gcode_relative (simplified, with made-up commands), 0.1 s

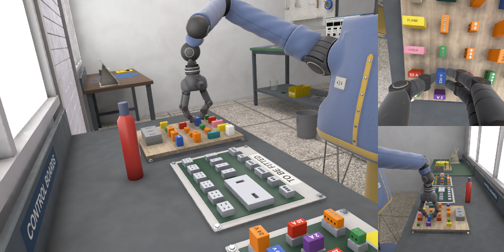R 637 -307 999, 0 0 -100, 100 6 0, 17, tips 0 -20 175, 15 19 177, -15 19 177. Base. Camera 932 838 1330, -21 -93 -30, -96 25 -11

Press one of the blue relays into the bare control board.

G91 G1 X-0.1 Y0.1 Z5.6 A0.0 B0.0 C0.0 S2.1
